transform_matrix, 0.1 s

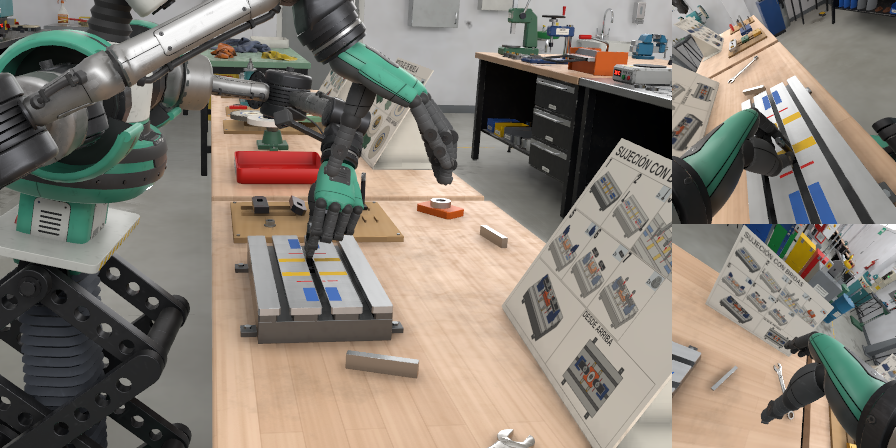R 467 -401 258, 0 1 -100, 100 0 0, 96, tips 15 -12 123, 21 106 124, 4 106 125, -13 107 122, -28 104 102. L 382 -60 58, -25 -3 -97, -14 99 0, 0, tips 15 -36 124, 16 -56 126, 7 -44 69, -10 -40 61, -21 -40 56. Base. Camera 403 -1261 437, 1 96 -27, 100 0 4
right matrix: -0.003 1.000 -0.003 0.467 1.000 0.003 0.007 -0.401 0.007 -0.003 -1.000 0.258; gripper: 0.096; thumb: 0.015 -0.012 0.123; index: 0.021 0.106 0.124; middle: 0.004 0.106 0.125; ring: -0.013 0.107 0.122; little: -0.028 0.104 0.102
left matrix: -0.957 -0.145 -0.253 0.382 -0.141 0.989 -0.033 -0.060 0.255 0.004 -0.967 0.058; gripper: 0.000; thumb: 0.015 -0.036 0.124; index: 0.016 -0.056 0.126; middle: 0.007 -0.044 0.069; ring: -0.010 -0.040 0.061; little: -0.021 -0.040 0.056
base: 0.000 0.000 0.000

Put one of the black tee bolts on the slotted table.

right matrix: -0.004 1.000 -0.003 0.467 1.000 0.004 0.007 -0.400 0.007 -0.003 -1.000 0.258
left matrix: -0.957 -0.143 -0.254 0.382 -0.139 0.990 -0.033 -0.060 0.256 0.004 -0.967 0.059; thumb: 0.016 -0.048 0.120; index: 0.018 -0.043 0.121; middle: 0.007 -0.044 0.067; ring: -0.010 -0.040 0.058; little: -0.021 -0.040 0.054
